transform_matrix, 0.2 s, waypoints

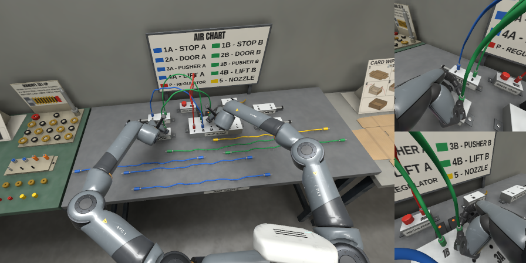R 785 37 54, 40 52 -75, 74 -67 -8, 1, tips 18 33 107, 25 57 108, 6 45 63, -14 43 56. L 727 272 56, 39 -54 -75, -69 -71 15, 1, tips 16 -33 108, 25 -56 109, 6 -45 63, -14 -43 56. Base. Camera 33 140 854, 64 -3 -77, -8 -100 -3
right matrix: 0.549 0.735 0.398 0.785 0.524 -0.673 0.522 0.037 0.652 -0.078 -0.754 0.054; gripper: 0.001; thumb: 0.018 0.033 0.107; index: 0.025 0.057 0.108; middle: 0.006 0.045 0.063; ring: -0.014 0.043 0.056
left matrix: 0.608 -0.690 0.393 0.727 -0.459 -0.709 -0.536 0.272 0.648 0.146 -0.748 0.056; gripper: 0.001; thumb: 0.016 -0.033 0.108; index: 0.025 -0.056 0.109; middle: 0.006 -0.045 0.063; ring: -0.014 -0.043 0.056
base: 0.000 0.000 0.000

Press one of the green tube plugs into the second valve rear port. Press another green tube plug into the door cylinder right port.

right matrix: 0.553 0.734 0.393 0.785 0.521 -0.673 0.524 0.037 0.649 -0.085 -0.756 0.050; gripper: 0.000; thumb: 0.021 0.055 0.095; index: 0.023 0.038 0.094; middle: 0.006 0.045 0.062; ring: -0.014 0.044 0.056
left matrix: 0.638 -0.684 0.354 0.728 -0.504 -0.719 -0.479 0.274 0.582 0.127 -0.803 0.050; gripper: 0.000; thumb: 0.021 -0.057 0.094; index: 0.023 -0.034 0.092; ring: -0.013 -0.043 0.056
